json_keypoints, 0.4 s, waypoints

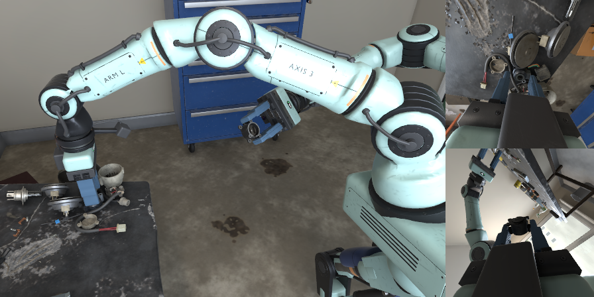R 137 362 148, -57 82 -6, -50 -40 -77, 43. L 142 720 41, 0 0 -100, 100 2 0, 40. Camera -449 584 532, 79 -21 -57, -25 -97 0
{"right": {"points": [205.4, 263.4, 155.2, 152.7, 374.4, 172.0, 121.3, 349.0, 123.8]}, "left": {"points": [142.2, 719.6, 160.9, 172.4, 720.0, 40.9, 112.0, 719.1, 40.9]}}

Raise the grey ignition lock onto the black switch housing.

{"right": {"points": [205.4, 263.3, 155.2, 149.2, 371.5, 166.7, 124.7, 351.7, 129.2]}, "left": {"points": [142.4, 719.1, 152.3, 172.6, 719.4, 32.3, 112.2, 718.7, 32.3]}}
